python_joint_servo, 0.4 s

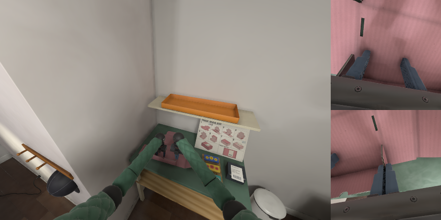R joints 31 9 -35 79 27 -103 49, 790 -42 74, -7 2 -100, -26 -96 0, 2. L joints 33 8 -32 67 23 -91 10, 857 104 15, 1 0 -100, -26 -97 0, 60. Torso joints 926. Base. Camera 149 6 910, 86 6 -50, 7 -100 0
right.servo_j([0.542, 0.152, -0.618, 1.381, 0.475, -1.795, 0.851])
right.gripper.move(0.002)
left.servo_j([0.578, 0.147, -0.557, 1.164, 0.401, -1.597, 0.177])
left.gripper.move(0.060)
torso.move(0.926)
base.move(0.000, 0.000, 0.000)

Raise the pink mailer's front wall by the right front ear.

right.servo_j([0.540, 0.152, -0.626, 1.366, 0.459, -1.766, 0.847])
right.gripper.move(0.018)
left.servo_j([0.574, 0.147, -0.563, 1.152, 0.403, -1.587, 0.164])
torso.move(0.924)
